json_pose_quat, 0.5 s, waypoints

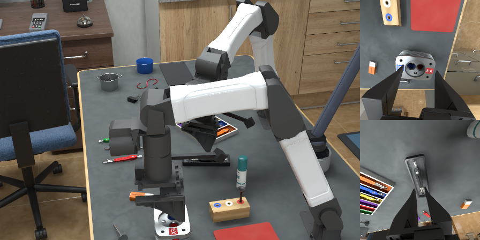R 296 -36 53, 23 -3 -97, 9 100 -1, 22. L 399 298 121, -1 3 -100, 1 100 3, 75. Camera 451 1118 815, -6 -86 -50, -100 7 -1
{"right": {"position": [0.296, -0.036, 0.053], "rotation": [0.118, 0.042, 0.992, -0.012], "gripper": 0.022}, "left": {"position": [0.399, 0.298, 0.121], "rotation": [0.008, -0.006, -1.000, -0.014], "gripper": 0.075}}

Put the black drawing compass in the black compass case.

{"right": {"position": [0.271, -0.063, 0.094], "rotation": [0.119, 0.042, 0.992, -0.011], "gripper": 0.040}, "left": {"rotation": [0.007, -0.006, -1.000, -0.014]}}
